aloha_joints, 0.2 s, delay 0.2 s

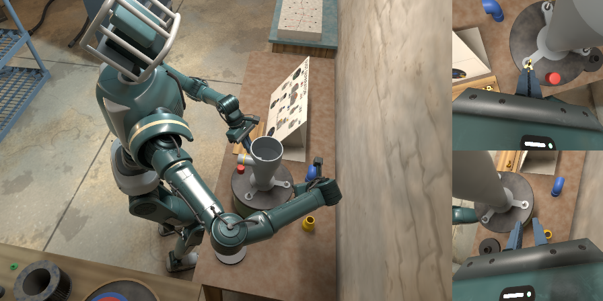R joints 68 75 -72 86 -60 78 -78, 456 -370 254, 7 58 -81, 99 -12 0, 21. L joints 41 4 -64 110 -148 91 21, 373 -119 197, 28 -41 -87, -84 -55 -1, 3. Torso joints 417. Base. Camera 37 -843 1198, 19 59 -78, 95 -33 -1
[0.718, 0.065, -1.113, 1.911, -2.584, 1.596, 0.367, 0.02, 1.191, 1.311, -1.252, 1.501, -1.053, 1.355, -1.356, 0.19, 0.417, 0.000, 0.000, 0.000]

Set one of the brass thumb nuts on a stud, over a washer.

[0.733, 0.028, -1.122, 1.846, -2.590, 1.569, 0.359, 0.00, 1.191, 1.311, -1.252, 1.501, -1.053, 1.355, -1.356, 0.19, 0.417, 0.000, 0.000, 0.000]
